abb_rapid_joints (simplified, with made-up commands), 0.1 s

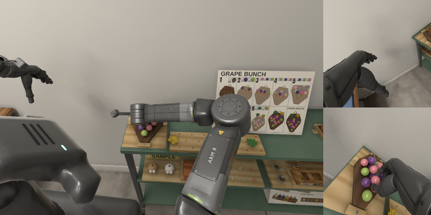R joints 114 26 -113 110 56 -66 93, 522 -48 77, 10 1 -99, 99 5 10, 13, tips 14 28 123, 15 66 125, 7 45 63, -10 43 57, -22 42 51. L joints -10 122 37 106 104 -66 36, 464 333 290, 0 0 -100, -100 0 0, 96, tips 15 12 123, 21 -106 124, 4 -106 125, -13 -107 122, -28 -104 102. Torso joints 238. Base. Camera -26 -205 714, 71 10 -70, 11 -99 -2
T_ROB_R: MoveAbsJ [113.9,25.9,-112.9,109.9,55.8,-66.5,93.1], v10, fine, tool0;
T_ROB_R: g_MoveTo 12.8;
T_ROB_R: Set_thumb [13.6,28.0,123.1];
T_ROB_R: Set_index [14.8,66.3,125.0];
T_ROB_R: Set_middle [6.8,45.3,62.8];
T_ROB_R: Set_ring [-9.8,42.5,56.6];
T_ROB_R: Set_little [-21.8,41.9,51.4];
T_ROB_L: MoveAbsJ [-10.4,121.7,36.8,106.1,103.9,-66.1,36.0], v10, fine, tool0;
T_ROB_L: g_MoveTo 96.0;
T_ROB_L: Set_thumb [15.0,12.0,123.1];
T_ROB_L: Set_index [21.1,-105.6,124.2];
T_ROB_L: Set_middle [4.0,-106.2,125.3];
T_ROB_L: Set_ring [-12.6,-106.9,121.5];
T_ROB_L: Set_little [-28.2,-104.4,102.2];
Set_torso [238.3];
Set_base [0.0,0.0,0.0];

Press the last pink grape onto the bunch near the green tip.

T_ROB_R: MoveAbsJ [114.2,26.1,-112.5,109.9,56.9,-66.8,92.5], v20, fine, tool0;
T_ROB_R: g_MoveTo 13.3;
T_ROB_R: Set_thumb [13.7,27.3,123.1];
T_ROB_R: Set_index [15.8,67.3,125.0];
T_ROB_R: Set_middle [6.8,45.3,62.7];
T_ROB_R: Set_ring [-9.8,42.6,56.3];
T_ROB_R: Set_little [-21.4,41.9,51.5];
T_ROB_L: MoveAbsJ [-10.3,121.8,36.9,106.1,104.0,-66.3,36.0], v20, fine, tool0;
Set_base [0.1,0.0,0.0];
